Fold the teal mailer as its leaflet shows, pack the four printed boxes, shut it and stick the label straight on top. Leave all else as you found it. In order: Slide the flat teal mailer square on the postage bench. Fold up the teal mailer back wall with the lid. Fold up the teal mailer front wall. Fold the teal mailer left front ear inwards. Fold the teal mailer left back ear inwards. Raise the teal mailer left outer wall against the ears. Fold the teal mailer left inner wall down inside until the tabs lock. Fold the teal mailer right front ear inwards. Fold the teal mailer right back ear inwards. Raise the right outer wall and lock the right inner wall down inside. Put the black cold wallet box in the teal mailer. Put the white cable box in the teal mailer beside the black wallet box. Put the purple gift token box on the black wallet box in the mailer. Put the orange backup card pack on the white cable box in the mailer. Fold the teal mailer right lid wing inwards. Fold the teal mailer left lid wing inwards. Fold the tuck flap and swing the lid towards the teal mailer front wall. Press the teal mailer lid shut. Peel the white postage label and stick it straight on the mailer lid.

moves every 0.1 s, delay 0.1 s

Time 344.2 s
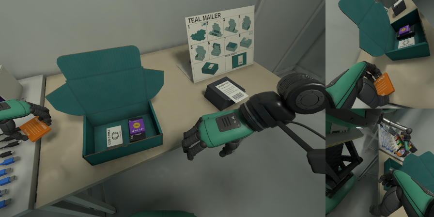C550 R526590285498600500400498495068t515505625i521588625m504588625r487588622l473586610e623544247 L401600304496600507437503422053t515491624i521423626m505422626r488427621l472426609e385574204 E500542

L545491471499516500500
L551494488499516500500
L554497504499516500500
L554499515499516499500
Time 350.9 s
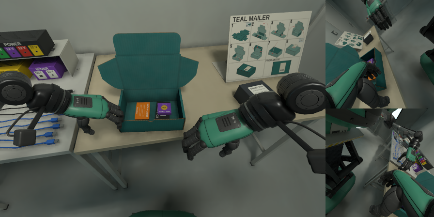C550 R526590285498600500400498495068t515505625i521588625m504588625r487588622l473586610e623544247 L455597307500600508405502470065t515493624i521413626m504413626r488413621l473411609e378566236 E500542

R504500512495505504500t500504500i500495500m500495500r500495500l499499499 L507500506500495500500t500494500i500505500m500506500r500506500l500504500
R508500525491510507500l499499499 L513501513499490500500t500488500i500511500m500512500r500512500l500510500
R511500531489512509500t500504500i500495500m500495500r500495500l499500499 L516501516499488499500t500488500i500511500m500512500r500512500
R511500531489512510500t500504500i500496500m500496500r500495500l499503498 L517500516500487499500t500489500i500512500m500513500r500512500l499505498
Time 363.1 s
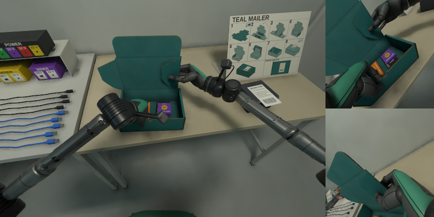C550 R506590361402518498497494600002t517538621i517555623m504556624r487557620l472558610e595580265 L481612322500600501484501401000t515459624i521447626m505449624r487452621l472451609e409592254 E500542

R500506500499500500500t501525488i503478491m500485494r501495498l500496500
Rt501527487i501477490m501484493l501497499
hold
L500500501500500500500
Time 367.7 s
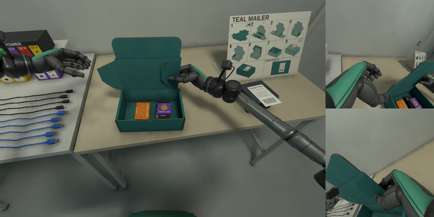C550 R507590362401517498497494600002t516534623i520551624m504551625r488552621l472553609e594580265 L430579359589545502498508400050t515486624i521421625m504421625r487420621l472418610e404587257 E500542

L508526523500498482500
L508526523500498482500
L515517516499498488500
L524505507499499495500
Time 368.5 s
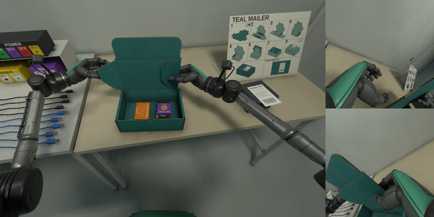C550 R507590362401517498497494600002t515534623i520551624m504551624r488552621l472553609e594580265 L444589368598518505503508400050t515486624i521421625m504421625r487420621l472418610e417593260 E500542

L509502475504500500500
L511503477
L516503481
L520502485
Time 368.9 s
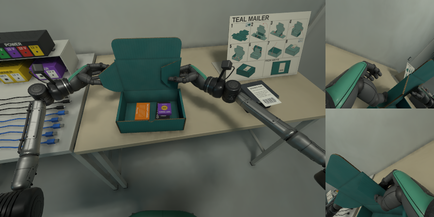C550 R507590361401517498497494600002t515534623i520550624m504551624r488552621l472553609e595580265 L448589359598518506504512401046t515482624i521421625m504421625r487420621l472418610e419598250 E500542

L524502491498500500500t499505500
L526502496497500500500t500506500
L527501501
L526500506498500499500
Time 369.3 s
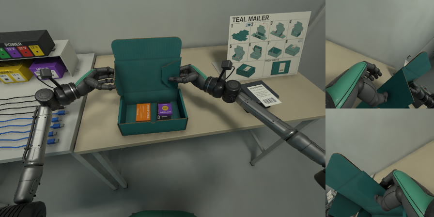C550 R507590361401517497496494600002t515534623i520550624m504551624r488552621l472553609e594580265 L458590355598518506504510401050t515486624i521421625m504421625r487420621l472418610e422601247 E500542

L525499511t500502501
L523499515498500500500
L515499513t501499501
Lt501496500
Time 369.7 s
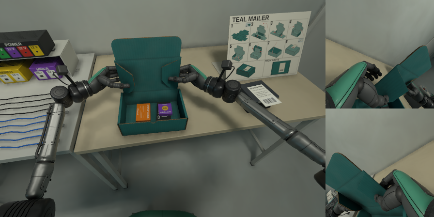C550 R507590361401517498497494600002t515534623i520551624m504551624r488552621l472553609e594580265 L467589359598518505503507400055t514491625i521421625m504421625r487420621l472418610e425600251 E500542

Lt502495500
Lt502494500
hold
Lt501494499
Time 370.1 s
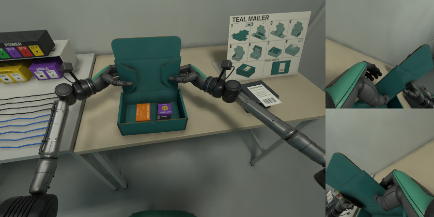C550 R507590362401517498497494600002t515534623i520551624m504551624r488552621l472553609e594580265 L468589360598518505504507400053t515489625i521421625m504421625r487420621l472418610e425600251 E500542

Rt496529487l500498500 Lt501499499i500501500m500501500r500502500
L500500499t500501500i500505500m500505500r500505500l500503500
L500501498500499500500
L499501497500498500500i500505500m500505500r500505500l500503500
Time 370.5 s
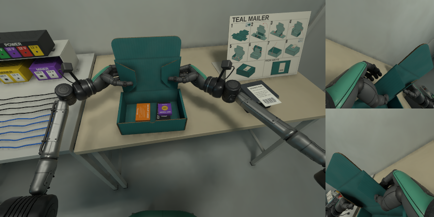C550 R507590362401517498497494600002t515534623i520551624m504551624r488552621l472552609e594580265 L468589359598518505504507400051t515489624i521424625m504424625r487424621l472420610e425600250 E500542

Rl500497499 L500501496500498500500i500505500m500505500r500505500l500503500
L500501496500498500500i500505500m500505500r500505500l500504500
L500501496500498500500i500505500m500505500r500505500
L500501496500498500500i500505500m500505500r500505500l501504500
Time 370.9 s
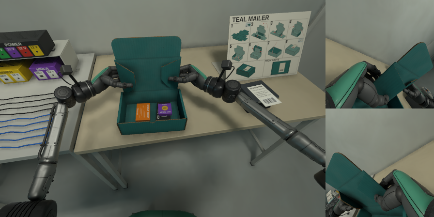C550 R507590362401517498497494600002t515534623i520550624m504551624r488552621l471551609e594580265 L467590358598518508507507401045t515490625i521430625m504430625r487430621l472424610e425601247 E500542

L500501496500498500500t500499500i500505500m500505500r500505500l501504500
L500502496i500505500m499505500r500505500l500504500
L500501496500498500500i500505500m499505500r500505500l500504500
L500500497i500505500m500505500r500505500l500505500
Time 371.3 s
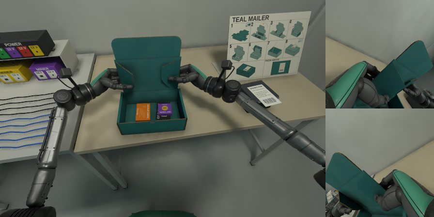C550 R507590362401517498497494600002t515534623i520550624m504551624r488552621l471551609e594580265 L467590356598518511509507401038t515489625i521436625m504436625r487436621l472429610e425602244 E500542

Rt497530487i499482490r500497499l502497499 Li500505500m500505500r500505500l500505500
Li500503500m500502500r500505500l500506500
Lt501483498i500506498m500503498r501502500l500509500
Ri498485492 Lt503466493i499513495m501506497r501504499
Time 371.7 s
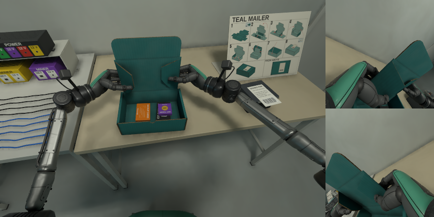C550 R507590361401517497496494600002t515533623i522550624m505550624r487551621l472551609e594580265 L467590355598518512511508401035t514490625i521440626m504440626r487441622l472436610e426603244 E500542

Lt504455486i499520491m501510495r501506497
Lt503469489i499520491m501511495r501508497
Lt502478491i498524489m500516494r500502499l500503500
Li497525489l500508500
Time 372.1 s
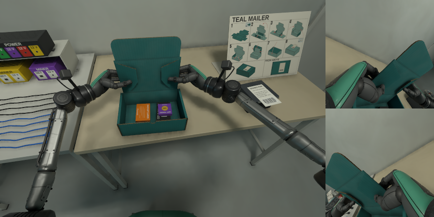C550 R506590361401517497496494600002t515533623i521550624m505550624r487551621l472551609e594580265 L467590356598518512511507401003t516463620i522445624m504445623r488445620l472442610e426603244 E500542

Lt502476489i497526488m502516494r500501500l500509499
Lt502477490i497522490m504513494l501505499
L500501498499500500500t500489496i499508496m501504497l500498500
L500501496499499500500t500499499i501498499m496498499l500494501
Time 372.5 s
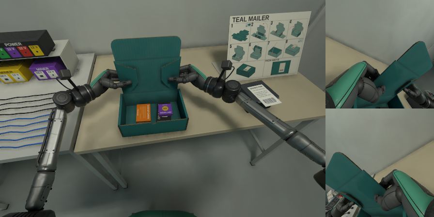C550 R507590361401517497496494600002t515533623i521550624m505550624r487551621l472551609e594580265 L467590356598518512511507401002t517466622i521448625m506449624r488446620l472449609e426603243 E500542

L499501495t499500499i501498499m496498499r500499500
L498501496t500502500i500499499m498499499r500498500l500495500
L496501496t500502500i500499499m499499499r500497499l500496500
L494501495t500504500i500497499m499497499r500495500l500494500
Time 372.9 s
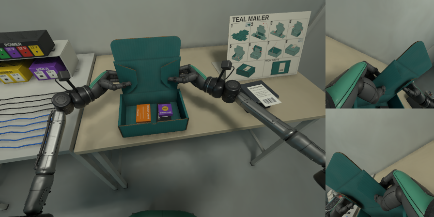C550 R506590361401517497496494600002t515533623i521550624m505550624r487551621l472551609e594580265 L466590354598518513512507401011t516468622i522442625m501443625r488443621l472443610e425603241 E500542

L490501495t499512502i500487500m499486500r500486500l500489500
L485501494t499520502i500480500m501483499r500479500l500485500
L480500494t499526501i498476499m503479499r500477500l500481500
L477500495t499524499i498487500m502487500r501487501l500486499
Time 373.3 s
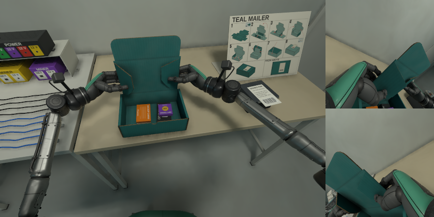C550 R506590361401517497496494600002t515534623i521551624m505551624r487551621l472551609e594580265 L462590351598518513512507401044t516484624i522425625m501426624r487425621l472428610e423603239 E500542

L472500497t499507500i499496500m501494501r500495501l500490499
L469499498t500496500m501499501
L476484499501498506500t500491501
L489466500502496514500t500492500i500501500m501500500
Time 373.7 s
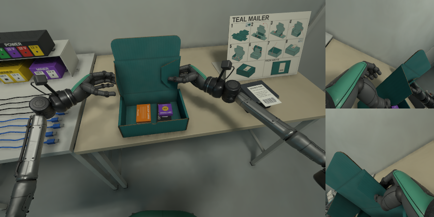C550 R506590361401517497496494600002t515534623i521551624m505551624r487551621l472551609e594580265 L450590350597518513512507401064t515495624i521416625m503417625r487416622l472415609e417601239 E500542

L498456500503495518500t500495500
L500454499503494518500
L500454499503494518500
L500454499503494519500e480482519
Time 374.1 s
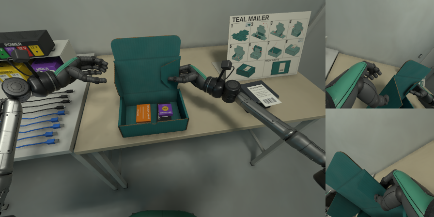C550 R506590361401517497496494600002t515534623i521551624m505551624r487551621l472551609e594580265 L448572350588542522517515403058t515490624i521417625m504417625r487416622l472415609e406595242 E500542

L501456500503495519500
L503457500503495518500
L510464501503495518500
Ri498483491m501483488l502496499 L517471501503494518500
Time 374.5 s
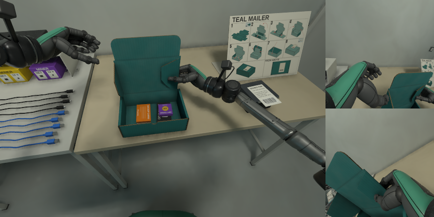C550 R506590361401517497496494600002t515534623i521551624m505551624r487551621l472551609e594580265 L448554350571563530519524405058t515490624i521417625m504417625r487416622l472415609e399585253 E500542

L527480502503494518500
L537487502503495519500
L544494502503495519500
Ri498484492r501497499l502496498 L548498503503494518500
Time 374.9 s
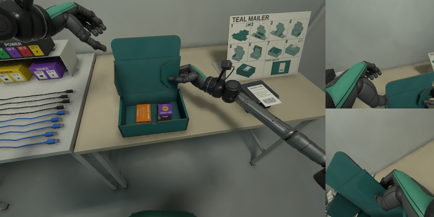C550 R506590361401517497496494600002t515534623i522551624m504550624r487551621l472551610e594580265 L460547351549579538519533408058t515489624i521417625m504417625r487416622l472415609e401577266 E500542

L551500503503494518500
L552501503503495518500
Rt497529487i499483491 L552501504503495518500
L552501504503495518500
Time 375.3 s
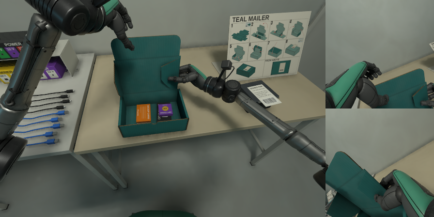C550 R506590361401517497496494600002t515534623i520551624m504551624r488551621l472551609e594581265 L480548352523587545516542411058t515489624i521417625m504417625r487416622l472415609e417571282 E500542

L552502503503495519500
Ri499481490 L550503503503495518500
L534511503503496512500
Ri499482491 L514522502503499505500
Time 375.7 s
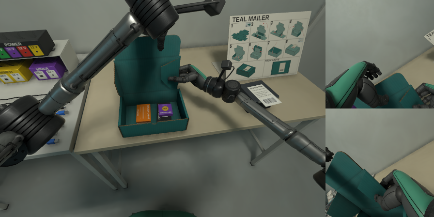C550 R506590361401517497496494600002t515534623i521551624m504550624r488551621l472551609e594581265 L501549354496587550511550414058t515489624i521417625m504417625r487416622l472415609e434563291 E500542

Ri498484492 L501526496503500501500
L499522488504500500500e489512492
L502516480505500500500
Ri499483491 L504512474505500500500
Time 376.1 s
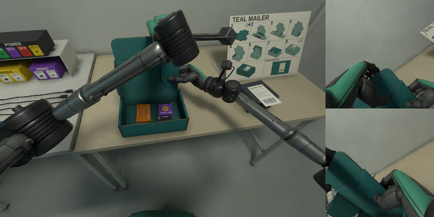C550 R507590361401517497496494600002t515534623i520551624m504550624r488551621l472551609e594581265 L502558351493583555510555417058t515489624i521417625m504417625r487416622l472413609e432568288 E500542

L504513472506500501500l501502500
Rt498532485i499486492m501485489 L503515472507500501500l501503501
Rt499534485i499489495m501486491 L502520475508501501500
Rt500536484i499493496m501487491 L502525479510500501500i500503501m501503500r501502499l500503501e491510492
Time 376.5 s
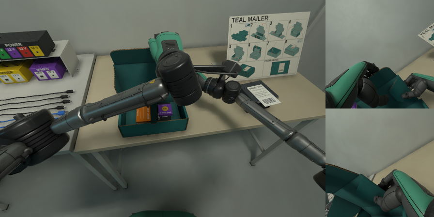C550 R506591361402517496495494600003t514529624i521546622m505548623r488551621l472552610e594581265 L504562340492577564509564424060t515489624i521415625m503415625r487415622l473413609e429573285 E500542

Ri499495497m501488492 L502529486511500501500i500504501r501503499
Ri499493496 L501531494511500501500l500500499
L500524498507500501500i500505500m500505500r500503500
Rt501536484l501495498 L500513500i500506500m500506500l500499500
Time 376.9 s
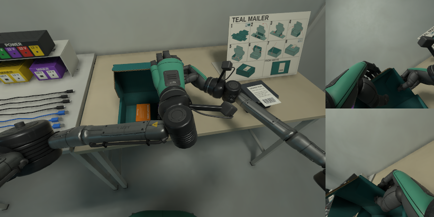C550 R507590361401517497495494600003t514530624i520547622m504548623r488551621l472552610e594581265 L504573335491565576508576436060t515489624i521414626m504414625r488416621l473416609e426577281 E500542

Ri500491496 L500505501500500500500
Li500506499m500506499
Ri499492496l502495498 Lr500499500
Ri498497498
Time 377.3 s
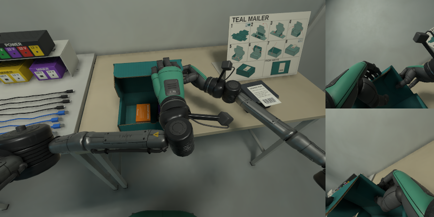C550 R507590361401517497496494600002t514530623i523547623m504548623r488551621l472552610e594581265 L504574335491563577508577437058t515489624i521417625m504416625r488418621l473415609e426577281 E500542

Li500504500
Ri499493497
Rt501534485i499491496 Li499504500
Lm500505500
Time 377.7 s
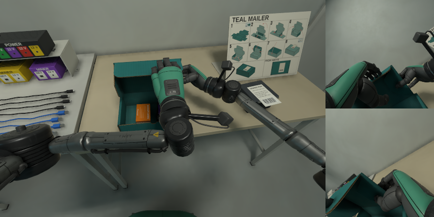C550 R507590361401517497496494600002t514531623i522548623m504549623r488551621l472552610e594581265 L504574335491563577508577437057t515489624i521418625m504417625r488417621l473415609e426577281 E500542

R499504500500500499500t500525491i499494497m501491494r500498499l501496499 Li499503500
R498502496503495499500t500508498i499498499m500497498r500499500l500499500
R497500492506492500500t500499500i500501500m500501500r500501500l500501500 Lm500503499
R498500492504494500500i500501500m501501500r500502500l500502500 Li501500500
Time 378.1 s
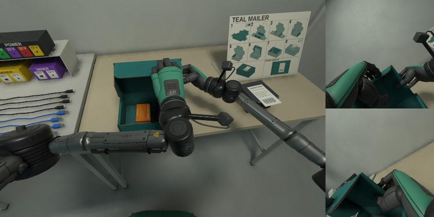C550 R507590360402517493491490599004t515531623i522549624m502550623r488552621l472552610e592583264 L504574334491563577508577437054t515489624i520420625m504420625r488417621l473415609e426577281 E500542

R500500494t500498500i500501500m500501500r500502500l500502500 Lm500501500
R503500495t500498500i500501500m500501500r500502500l500502500 Li501498500m500499500
R506500496t500495500i500508500m500507500r500505500l500506500 Lm500499501
R512501497t500490500i499517500m501514500r500520501l500521499 Li500498501m500499501
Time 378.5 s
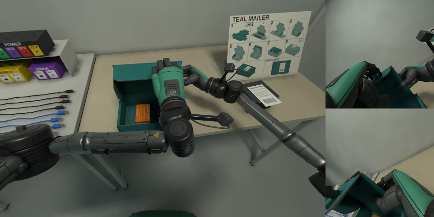C550 R507590358402518490488488598012t514527624i523554625m502554625r487555622l472555610e593583263 L504574334491563577508577437055t515489624i521419625m504419624r488417621l473415609e426577281 E500542

R517501498t501484500i499522499m501524500r501524499l502528497
R522500500t501479499i498523500m502520500r501523499l501520499 Lm500501500
R525499501t501483500i499519501m501519500r500514499l501517499 Lm500501500
R529500504t500488500i499515501m501514500r499512500l500511500
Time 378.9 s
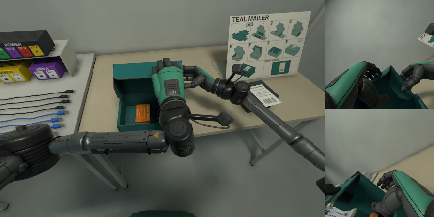C550 R515590357402518490488488598057t515507624i521579624m504579625r488582621l473583609e596582260 L504574334491563577508577437058t515489624i521416626m504417625r488417621l473415609e426577281 E500542

R530499506500498500500t500497501 Li500501499
R518498505501492496500t500501500 Lm500502500
R506496503501486493500l500501500e498483523
R499495503501483491500t500502500
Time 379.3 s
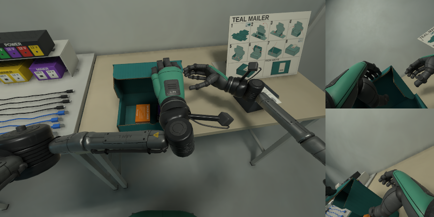C550 R524590359404521483480488597074t515502624i521591625m504590625r487591621l473592608e597578265 L504574334491563577508577437058t515489624i521416625m504416626r488417621l473415609e426577281 E500542

R499494503501482491500 Li499502500
R498494502501482490500 Lm500503500
R498495502501483490500
R498495502501483491500 Li500502500
